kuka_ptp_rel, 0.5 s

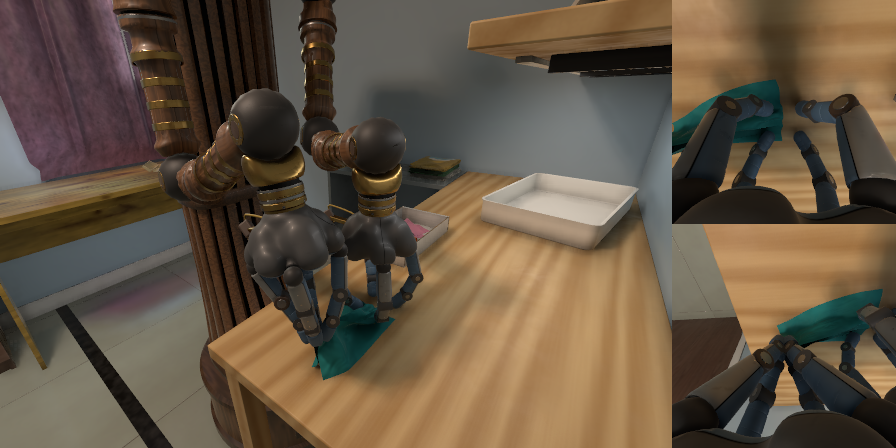R joints -50 -2 57 115 3 -103 -51, 562 -307 867, 20 0 -98, 70 70 14, 4, tips 0 -10 184, 9 0 183, -3 13 182, -9 1 183. L joints -55 23 22 80 -10 -101 -13, 561 -148 819, 0 2 -100, -70 71 1, 50, tips 0 35 179, 35 0 179, 0 -34 178, -35 0 179. Torso joints 482. Base. Camera 825 -540 1178, -62 68 -40, 75 66 -4

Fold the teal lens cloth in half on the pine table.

R: GRIP(0.0)
L: PTP_REL {A1 -0.12, A2 0.32, A3 -0.13, A4 -0.43, A5 -0.06, A6 0.12, A7 0.29}
L: GRIP(33.1)
L: SET_thumb({thumb_x 0.0, thumb_y -9.4, thumb_z 0.2})
L: SET_index({index_x -9.7, index_y -0.3, index_z 0.0})
L: SET_middle({middle_x 0.5, middle_y 10.8, middle_z -0.8})
L: SET_ring({ring_x 9.2, ring_y 0.0, ring_z 0.0})
